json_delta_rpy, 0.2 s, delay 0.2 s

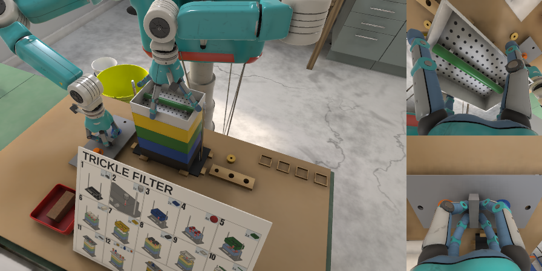R 338 -321 49, 0 0 -100, -39 92 0, 22, tips 0 -18 123, 17 0 123, 0 17 123, -18 0 123. L 358 -92 258, 1 0 -100, 88 -47 1, 126, tips 0 73 124, 94 0 110, 0 -72 123, -96 0 109. Base. Camera 860 -15 702, -65 3 -76, -1 100 5

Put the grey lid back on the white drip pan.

{"right": {"position": {"x": 0.4, "y": -0.7, "z": 17.2}, "grip": 0.05}, "left": {"position": {"x": 0.7, "y": 1.0, "z": 15.0}, "ring": {"ring_x": 0.2, "ring_y": 0.0, "ring_z": -0.2}}}
